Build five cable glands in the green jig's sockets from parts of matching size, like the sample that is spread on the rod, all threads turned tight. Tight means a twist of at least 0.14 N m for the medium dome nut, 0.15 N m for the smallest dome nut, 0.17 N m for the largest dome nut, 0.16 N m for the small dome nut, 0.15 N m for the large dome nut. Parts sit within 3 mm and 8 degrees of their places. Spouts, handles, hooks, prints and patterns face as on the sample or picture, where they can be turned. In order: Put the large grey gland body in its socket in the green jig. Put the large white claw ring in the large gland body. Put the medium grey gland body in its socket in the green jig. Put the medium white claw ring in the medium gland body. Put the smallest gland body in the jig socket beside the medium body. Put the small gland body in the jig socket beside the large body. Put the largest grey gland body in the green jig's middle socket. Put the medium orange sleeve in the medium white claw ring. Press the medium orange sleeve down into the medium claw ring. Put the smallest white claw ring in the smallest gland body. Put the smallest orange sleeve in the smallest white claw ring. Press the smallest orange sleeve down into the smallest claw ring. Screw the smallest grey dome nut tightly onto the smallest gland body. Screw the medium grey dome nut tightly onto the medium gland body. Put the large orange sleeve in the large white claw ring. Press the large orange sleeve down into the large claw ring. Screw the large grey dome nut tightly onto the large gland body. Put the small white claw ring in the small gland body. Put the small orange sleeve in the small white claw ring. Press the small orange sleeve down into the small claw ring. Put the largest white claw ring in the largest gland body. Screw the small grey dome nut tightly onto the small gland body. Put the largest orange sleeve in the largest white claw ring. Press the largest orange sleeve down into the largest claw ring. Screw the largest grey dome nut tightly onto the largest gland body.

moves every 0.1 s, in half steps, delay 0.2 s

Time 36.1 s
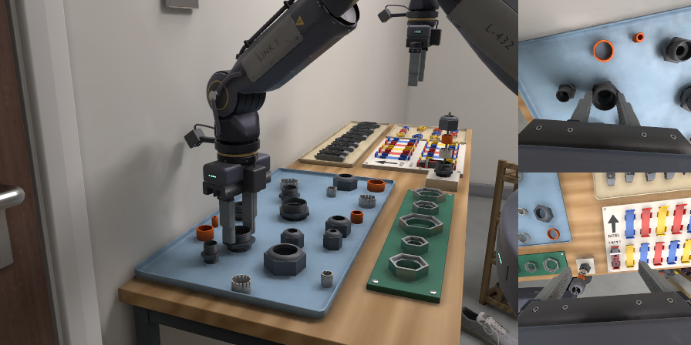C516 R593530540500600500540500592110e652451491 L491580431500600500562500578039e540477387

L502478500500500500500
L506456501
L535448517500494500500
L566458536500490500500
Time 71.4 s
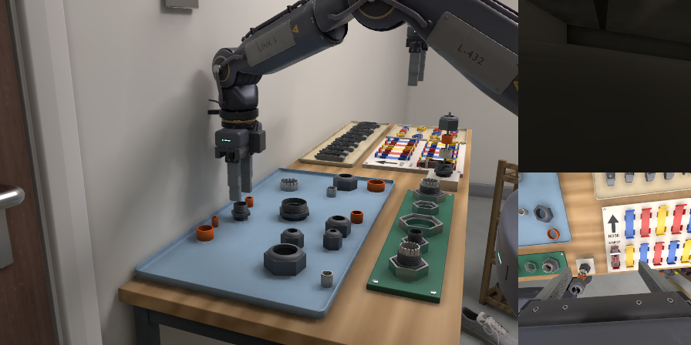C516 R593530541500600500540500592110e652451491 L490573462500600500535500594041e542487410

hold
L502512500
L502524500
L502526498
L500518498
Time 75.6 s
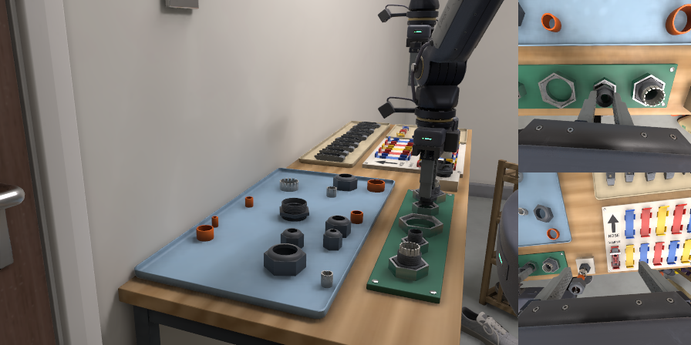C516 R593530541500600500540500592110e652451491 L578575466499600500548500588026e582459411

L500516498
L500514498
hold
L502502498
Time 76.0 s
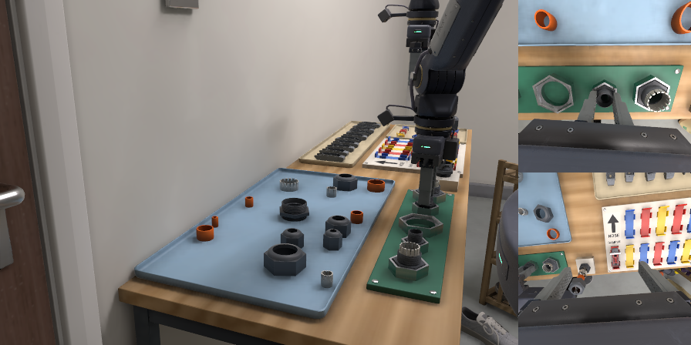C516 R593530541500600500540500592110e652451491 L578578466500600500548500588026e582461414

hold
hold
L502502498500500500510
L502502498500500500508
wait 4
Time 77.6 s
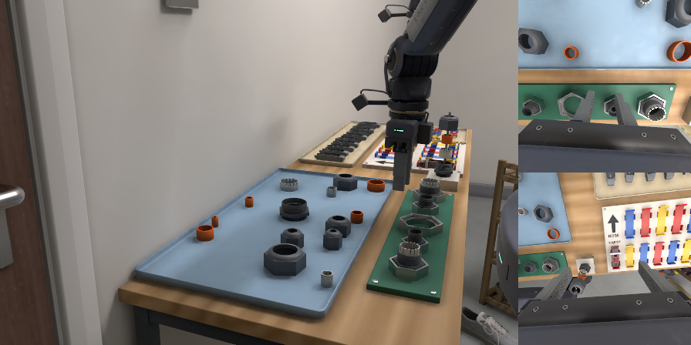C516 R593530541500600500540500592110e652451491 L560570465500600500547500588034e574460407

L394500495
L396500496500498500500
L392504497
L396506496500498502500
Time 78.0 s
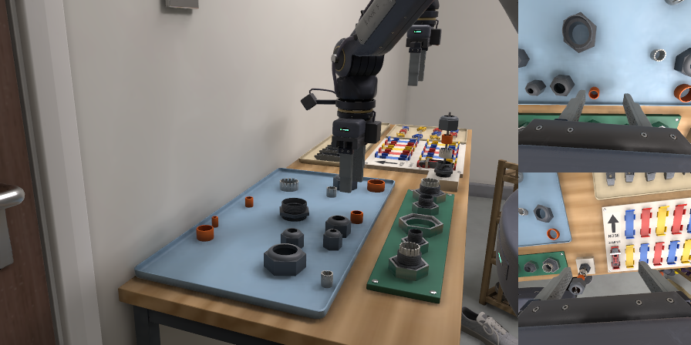C516 R593530541500600500540500592110e652451491 L537570465500600500546500589062e562465406

L412510496500498502500
L437516496
L465514497
L486506498
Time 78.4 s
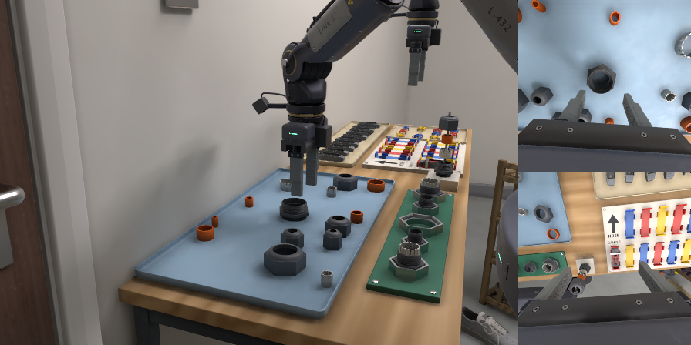C516 R593530541500600500540500592110e652451491 L517573464500600500545500589062e553473408

hold
hold
hold
L502512500
L504526499
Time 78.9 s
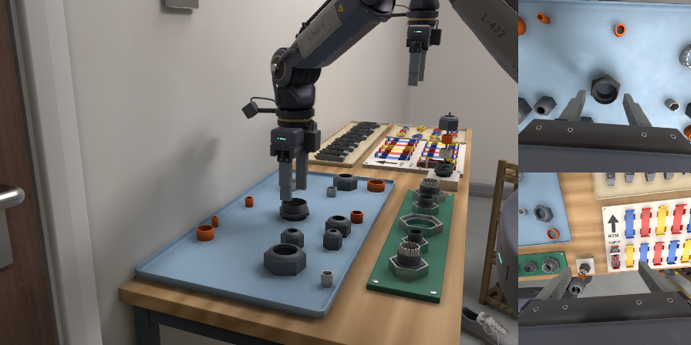C516 R593530541500600500540500592110e652451491 L516573464500600500545500589062e552474408

L502528498
L502520498
L502512498
L502510498500500500479
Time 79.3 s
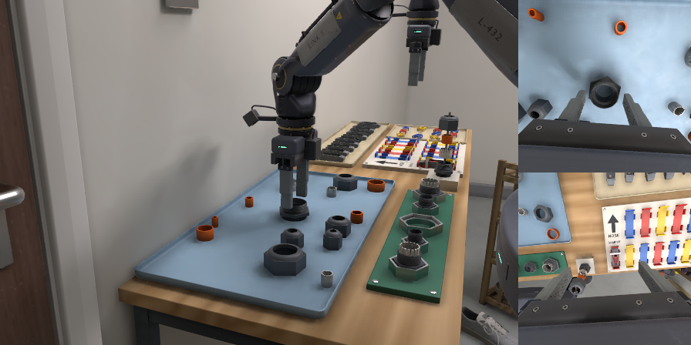C516 R593530541500600500540500592110e652451491 L516578465500600500545500589062e551476410

hold
L500502498
hold
hold
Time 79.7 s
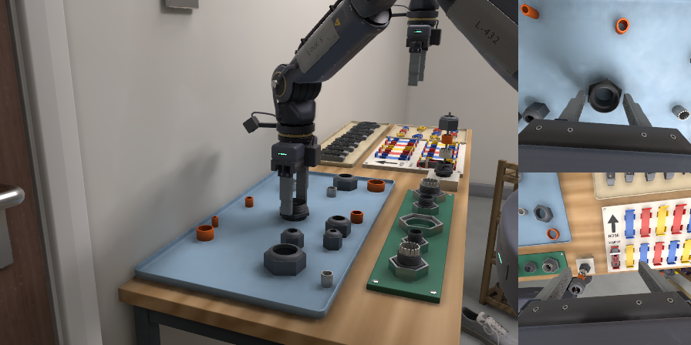C516 R593530541500600500540500592110e652451491 L516580465500600500545500589061e551477410

L502498498
hold
hold
L502498498502500500492
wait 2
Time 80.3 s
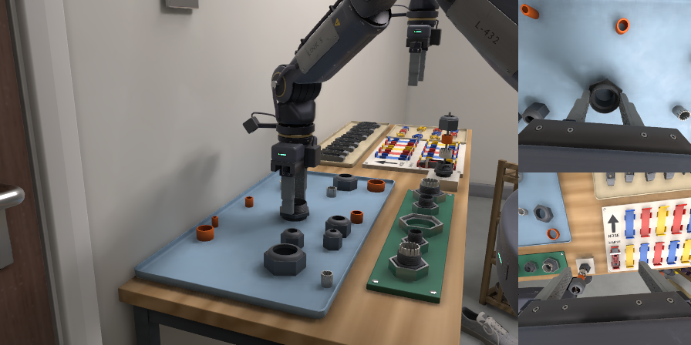C516 R593530541500600500540500592110e652451491 L516580465500600500545500589047e551477410

hold
L500480498
L506460497500498500500
L532452487500496500500
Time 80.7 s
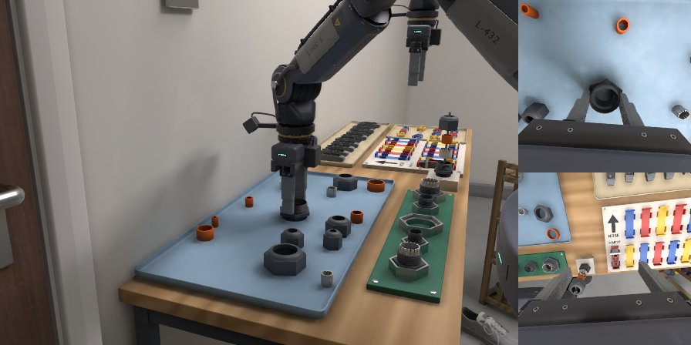C516 R593530541500600500540500592110e652451491 L516580464500600500545500589047e551476409

L563456476500496500500
L582470469500494500500
L592486465498494500500
L595494463498494500500
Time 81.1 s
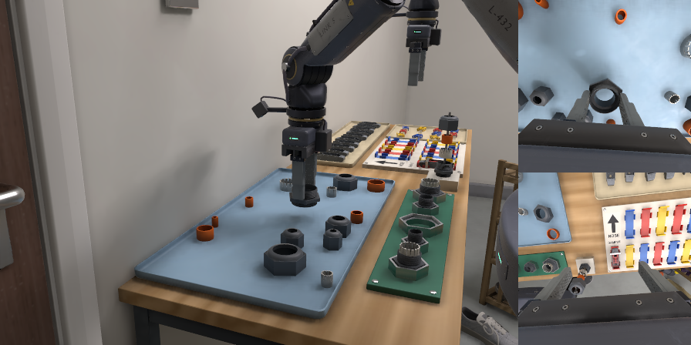C516 R593530541500600500540500592110e652451491 L525571462500600501542499591047e559467404

L594498465500492500500
L594500465500492498500
L596500465500494498500
L592502465500494500500
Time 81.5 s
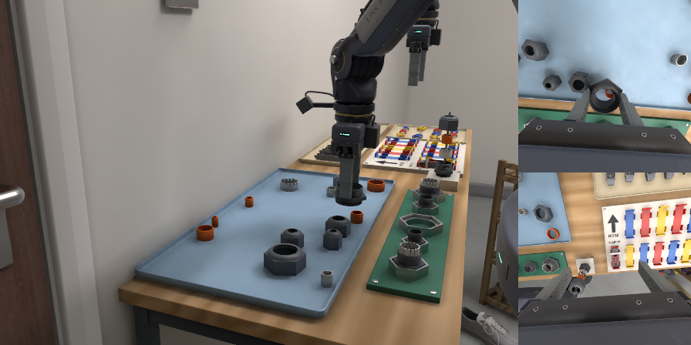C516 R593530541500600500540500592110e652451491 L548570453499600500537500593047e569458399

L586504466500494500500
L567506473500496498500
L544508483500496498500
L523506490
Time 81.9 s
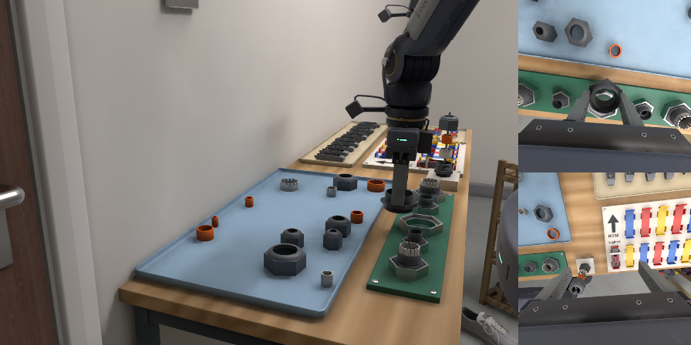C516 R593530541500600500540500592110e652451491 L564571447499600500533500594047e577454396

hold
hold
hold
L505506495
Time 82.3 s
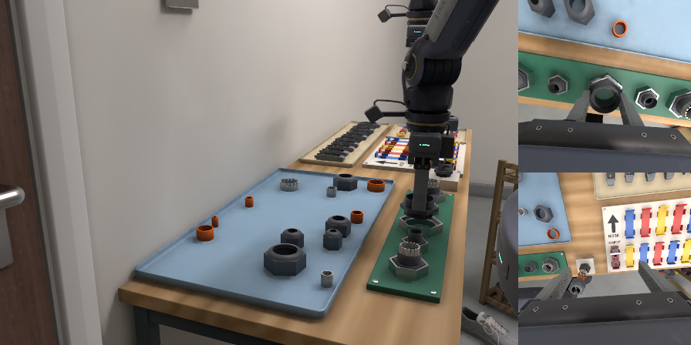C516 R593530541500600500540500592110e651451491 L568572446500600500532500595047e578454396

L509512494502500502500
L507514495
L504514497
L502514498
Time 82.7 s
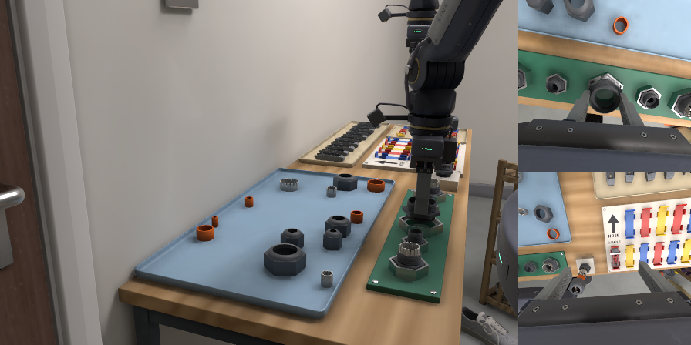C516 R593530541500600500540500592110e652451491 L570575445499600501532500595047e579454397

L500514498
L500516498
L502514498
L502508498
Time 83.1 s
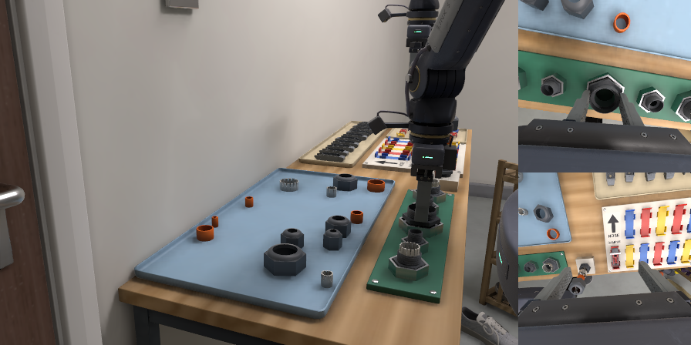C516 R593530541500600500540500592110e652451491 L570578446499600501532500595047e578455400

hold
hold
L502502498500500500510
L502502498500500500508
hold
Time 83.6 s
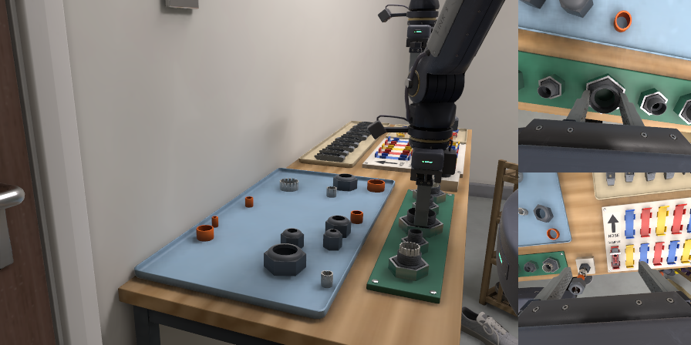C516 R593530541500600500540500592110e652451491 L570579446499600500532500595047e578456401

hold
hold
L500498498
L500486498
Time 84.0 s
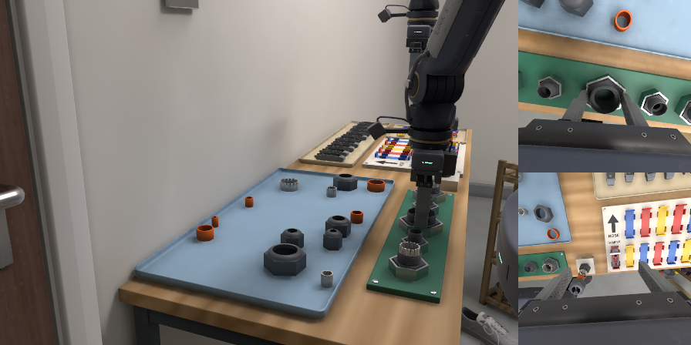C516 R593530541500600500540500592110e652451491 L570579446499600500532500595055e578456402

L500464498
L479454509500504500500
L442462527500506500500
L416480544500508500500
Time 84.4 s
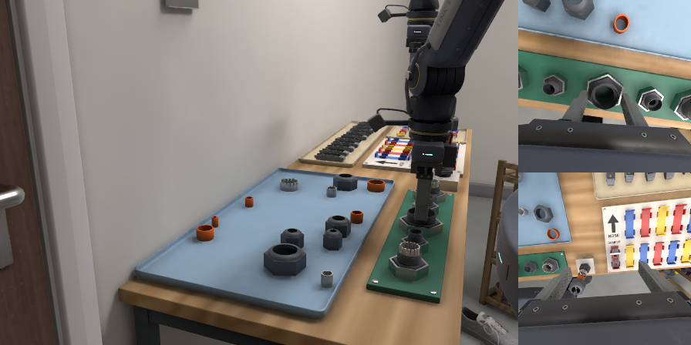C516 R593530541500600500540500592110e652451491 L568573446499600500533500594055e578454397

L408496547500508500500
L421506541500508500483
L444516527500506500500
L470516513
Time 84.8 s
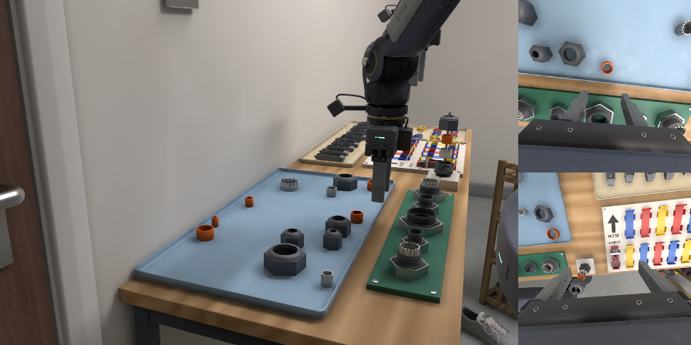C516 R593530541500600500540500592110e652451491 L548572457500600500539500592055e569459402

L488508504502502502500
hold
hold
hold
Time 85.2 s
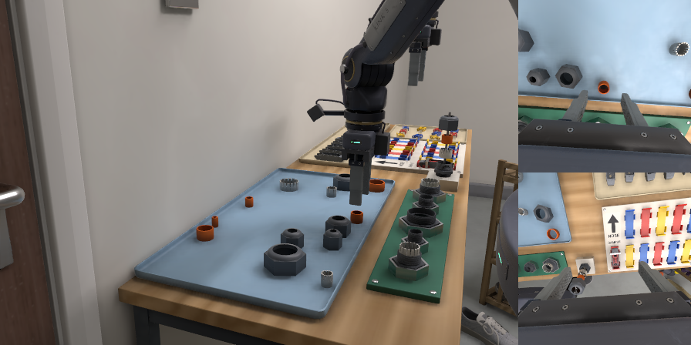C516 R593530541500600500540500592110e652451491 L545573458499600501540500592055e566462404

hold
hold
L498514498
L493530497
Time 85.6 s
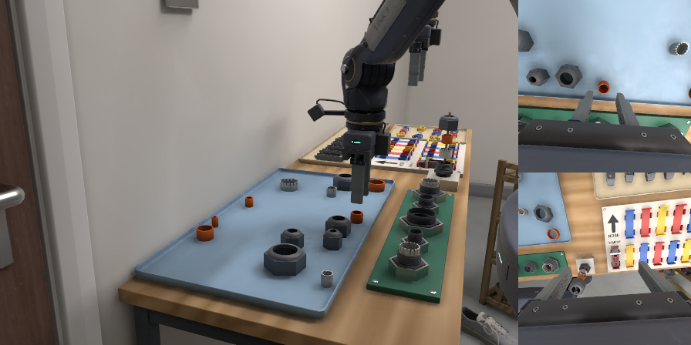C516 R593530541500600500540500592110e652451491 L545573458499600501540500592038e567462404

L495532497
L500526498
L502518498
L502510498500500500480
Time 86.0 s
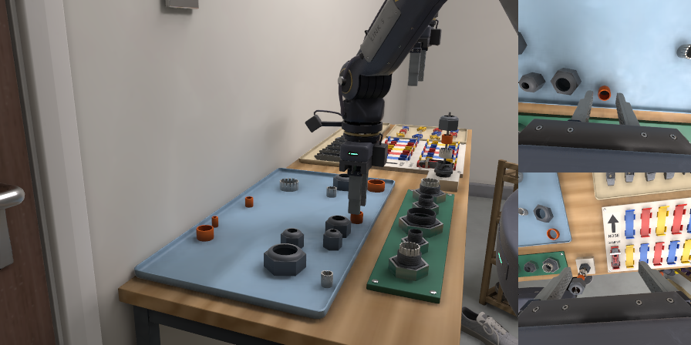C516 R593530541500600500540500592110e652451491 L544580458500600500540500592038e564465407

L500506498
hold
hold
hold
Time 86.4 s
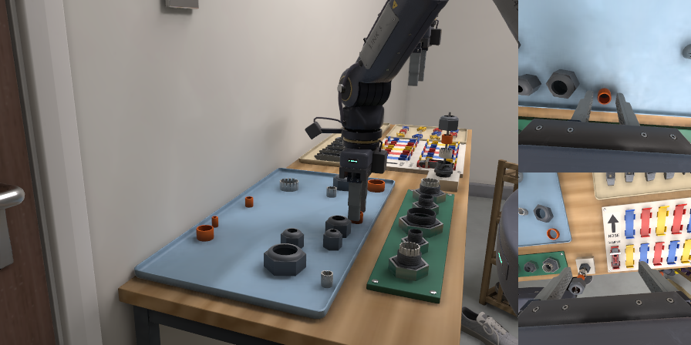C516 R593530541500600500540500592110e652451491 L544582458500600500540500592023e564466408

hold
hold
L502500498500500500494
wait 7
L501482496
L501460494
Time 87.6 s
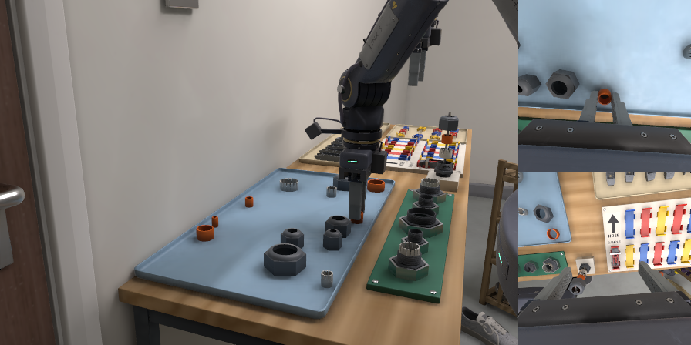C516 R593530541500600500540500592110e652451491 L544582458500600500540500592022e564466408

L503438479
L506430461
L508442434
L511462413
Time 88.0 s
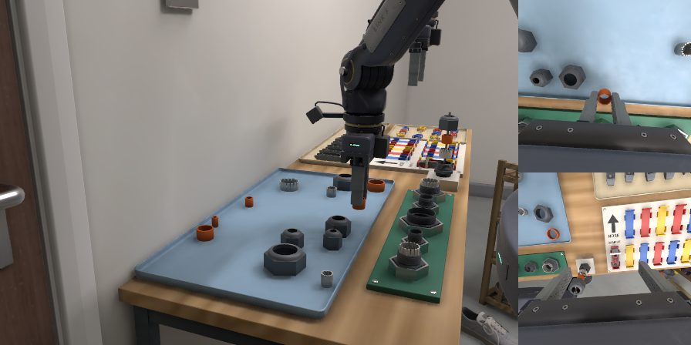C516 R593530541500600500540500592110e652451491 L545570454499600501540500592022e567459399

L513482403
L513494403
L513498401
L513500403
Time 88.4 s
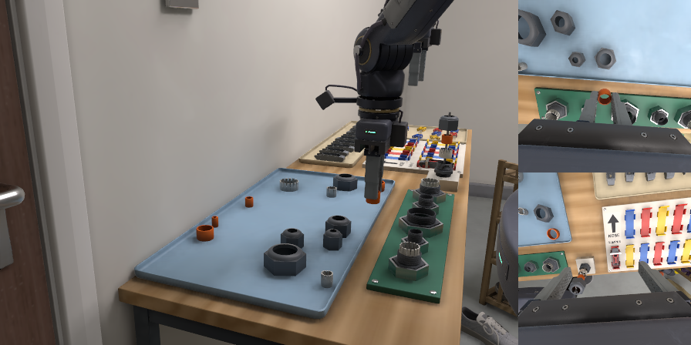C516 R593530541500600500540500592110e652451491 L548565432500600501540500592022e572453382

L513502405
L512504409
L509508430
L508510450
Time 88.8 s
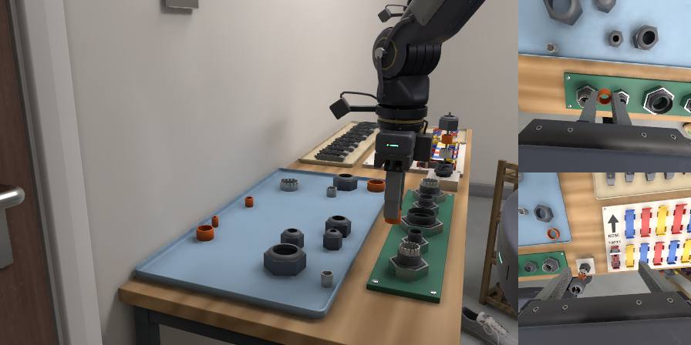C516 R593530540500600500540500592110e652451491 L550566414500600501540499592022e577450367

L504506477
hold
hold
hold
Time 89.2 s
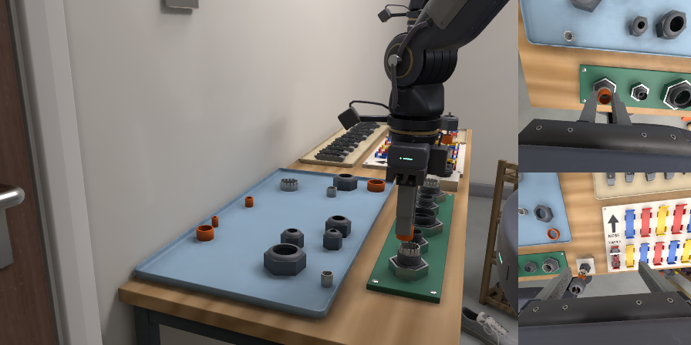C516 R593530541500600500540500592110e651451492 L551567408500600500540500592022e578450363

hold
L509504494
L515510492
L511510494
L506510497
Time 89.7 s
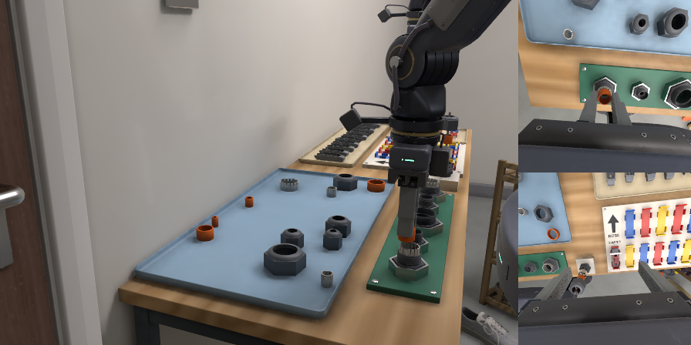C516 R593530540500600500540500592110e651451491 L553569407500600500540500592022e578450363

L502512498
L502514498
L502514498
L502514498
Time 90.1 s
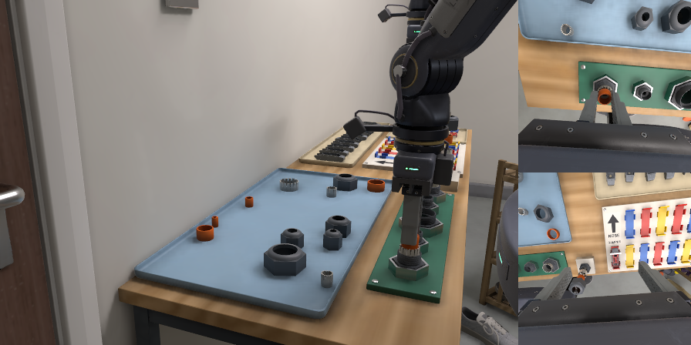C516 R593530541500600500540500592110e651451492 L553572407500600500540500592022e577450365

hold
L502504498
hold
hold
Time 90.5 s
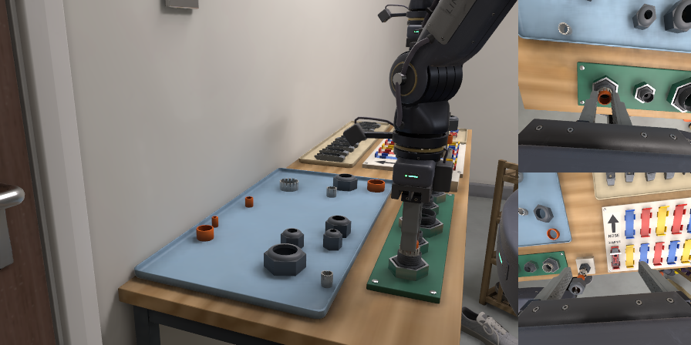C516 R593530541500600500540500592110e651451492 L553573407500600500540500592022e576451367

L502500498500500500510
L502500498500500500507
hold
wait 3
L502494500
